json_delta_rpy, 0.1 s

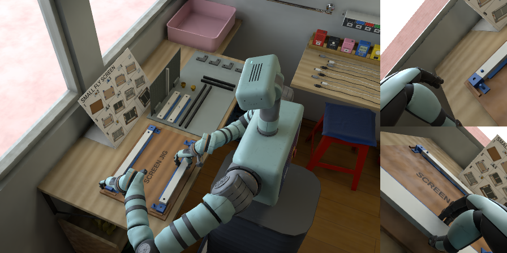R 347 -17 54, 1 11 -99, 100 1 1, 27, tips 12 19 104, 18 58 105, 3 59 104. L 516 253 130, 10 -1 -99, -99 0 -10, 81, tips 13 10 103, 18 -89 104, 3 -90 105. Base. Camera -80 824 1384, 28 -60 -75, -91 -42 0

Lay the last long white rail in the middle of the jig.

{"right": {"position": {"x": 0.3, "y": -0.5, "z": -2.0}, "grip": 0.15}}
